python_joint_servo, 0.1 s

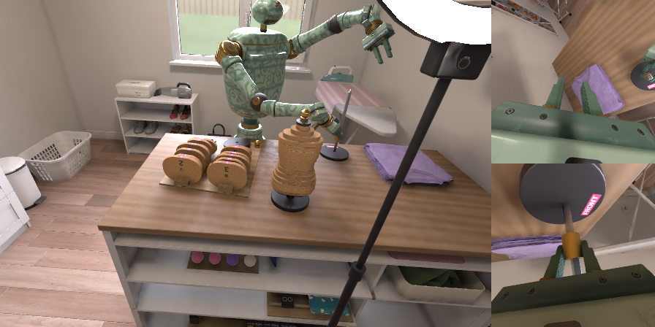R joints 55 -1 -34 54 79 -73 -29, 627 49 906, 26 70 -66, -94 35 -1, 30. L joints 129 12 -115 53 127 -62 138, 714 85 1286, 68 -24 -69, -71 5 -71, 30. Torso joints 342. Base. Camera 1214 -1053 1443, -64 55 -53, 62 78 5
right.servo_j([0.966, -0.020, -0.585, 0.947, 1.375, -1.277, -0.498])
right.gripper.move(0.030)
left.servo_j([2.257, 0.214, -2.000, 0.922, 2.223, -1.081, 2.405])
left.gripper.move(0.030)
torso.move(0.342)
base.move(0.000, 0.000, 0.000)

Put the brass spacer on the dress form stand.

right.servo_j([0.957, -0.062, -0.569, 0.780, 1.364, -1.162, -0.671])
right.gripper.move(0.020)
left.servo_j([2.252, 0.213, -1.998, 0.913, 2.226, -1.083, 2.399])
